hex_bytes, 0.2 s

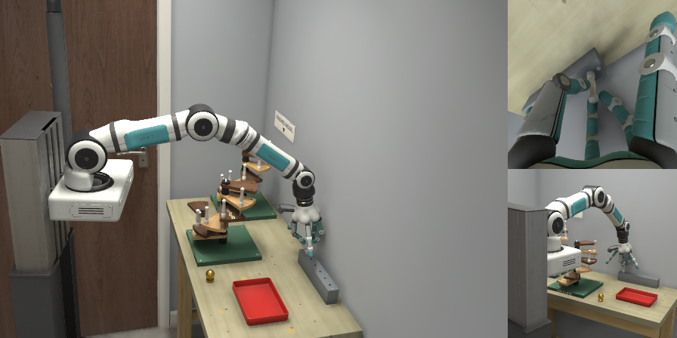R 263 921 1598, 19 98 1, 94 -19 28, 21, tips 0 -19 146, 105 -34 136, 11 15 146, -11 15 146, -101 -33 139. Base. Camera 1017, 3 38 92, 100 -7 0

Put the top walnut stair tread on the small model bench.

7F780E7B4800800800DA380080E80782A7F97D78008008008008008007CA7EA7D4800800800
